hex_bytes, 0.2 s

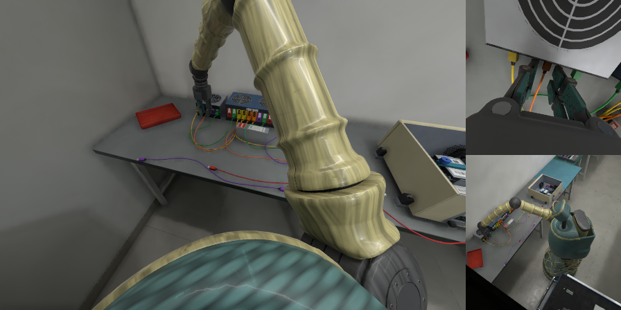R -157 470 785, 0 100 0, 96 0 -29, 29. Base. Head -27 46. Camera 527, 0 72 69, 100 0 0

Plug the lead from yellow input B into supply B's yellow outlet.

7FB84977A800800800BEB800800800800800
